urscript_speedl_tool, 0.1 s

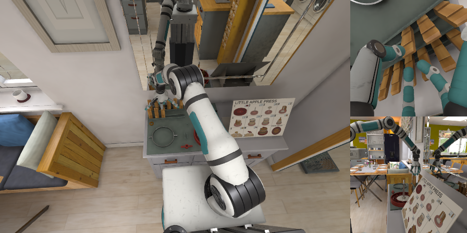R -93 851 663, 0 100 0, -8 0 100, 28, tips 0 -22 146, 113 -37 129, 13 18 147, -13 18 147, -112 -36 129. Base. Camera 1017, 0 83 55, 100 0 0

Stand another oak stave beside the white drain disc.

speedl(in_tool([-0.006, -0.004, 0.080, 0.00, 0.00, 0.00]), a=5)
rq_move(213)
set_thumb([0.000, 0.000, 0.000])
set_index([0.000, 0.000, 0.000])
set_middle([-0.008, -0.011, 0.001])
set_ring([0.009, -0.019, 0.000])
set_little([0.000, 0.000, 0.000])
set_base([0.000, 0.000, 0.00])
